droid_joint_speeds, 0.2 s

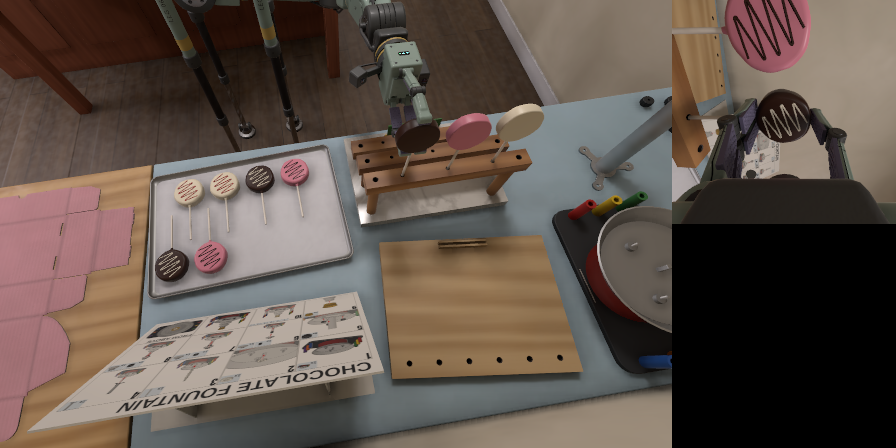R joints -91 81 70 93 -84 -21 -91, 837 404 275, 100 1 -2, 2 4 100, 66. Torso joints 584. Base. Camera 1156 245 694, -40 2 -92, 14 99 -4

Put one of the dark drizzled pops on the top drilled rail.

[-0.01, -0.04, 0.02, 0.02, 0.03, 0.01, 0.01, 0.48, 0.000, 0.000, 0.000, 0.00]
